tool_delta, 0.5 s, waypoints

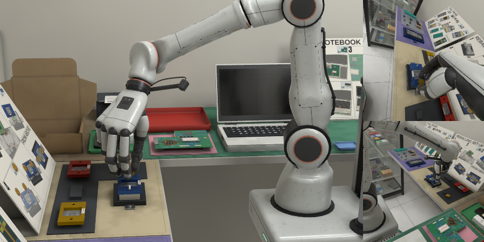R -130 585 1428, -1 100 1, -46 0 -89, 29, tips 21 41 177, 34 92 178, 9 92 178, -14 57 94, -31 55 84. Base. Camera 648, 0 31 95, 100 -1 0

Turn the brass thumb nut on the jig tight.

R499500502500502392475t500504499i500491500m500492500r500500500l501500499 B500500500
